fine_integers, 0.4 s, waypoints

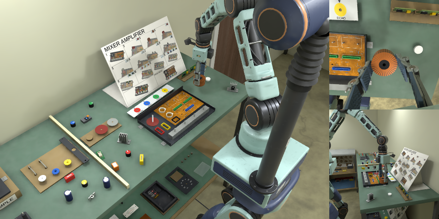R 482 -236 941, 0 -1 -100, 34 -94 1, 57. Base. Camera -274 790 1904, 51 -53 -68, -72 -70 1
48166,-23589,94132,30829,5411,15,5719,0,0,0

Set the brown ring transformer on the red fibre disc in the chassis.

48356,-7542,94746,30916,5439,-9,4758,-13,-8,0
